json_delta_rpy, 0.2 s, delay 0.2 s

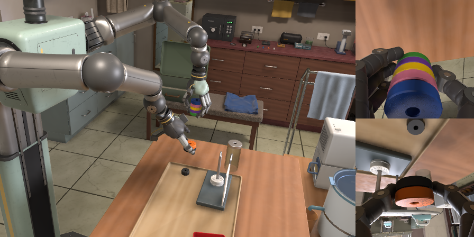R 548 172 135, 50 33 -80, -55 83 0, 40, tips 0 -30 145, 23 92 138, 0 27 146, -23 92 137. L 507 358 196, 0 0 -100, -99 15 0, 41, tips 0 28 145, 23 -23 146, 0 -30 147, -23 -21 145. Base. Camera 830 -825 760, -29 85 -44, 94 35 6

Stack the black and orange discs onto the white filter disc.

{"right": {"position": {"x": 37.7, "y": -7.7, "z": 21.2}, "rotation": {"roll": 0.0, "pitch": 0.2, "yaw": -4.3}, "grip": 0.20, "index": {"index_x": 0.0, "index_y": -4.8, "index_z": 2.4}, "ring": {"ring_x": 0.0, "ring_y": -4.8, "ring_z": 2.7}}, "left": {"position": {"x": 0.3, "y": 0.0, "z": -0.2}, "grip": 0.21}}
